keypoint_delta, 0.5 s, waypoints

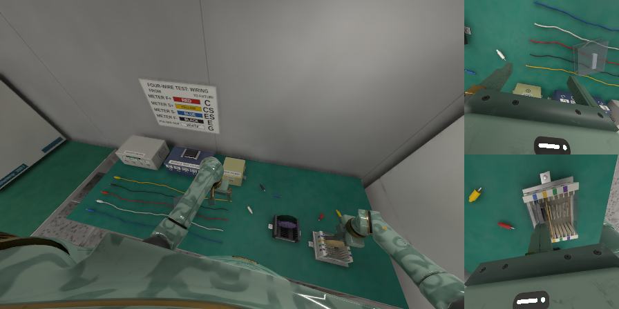R 473 765 173, 0 100 1, -21 1 -98, 0. L -73 654 316, 0 100 0, -97 0 22, 110. Base. Camera 869, 0 76 65, 100 0 0

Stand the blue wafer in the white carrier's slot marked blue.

R500500500502499510498499492 L500501500 B500500500
